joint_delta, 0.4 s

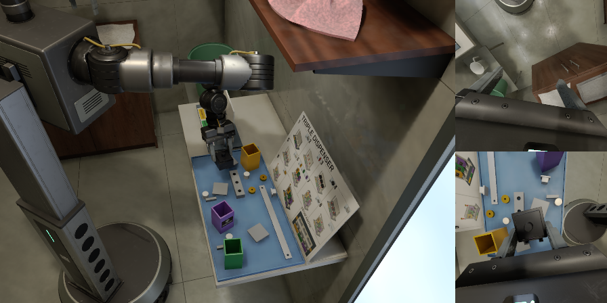R joints 84 58 -123 122 -78 -19 102, 300 -455 986, -19 -26 -94, -80 60 0, 55. L joints 125 36 -126 98 -73 25 147, 540 330 1261, 0 0 -100, 0 100 0, 110. Torso joints 934. Camera -493 -888 1941, 62 32 -72, 47 -88 1

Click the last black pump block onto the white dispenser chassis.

R579293428554516491444489 L506499500498496506497500 T495
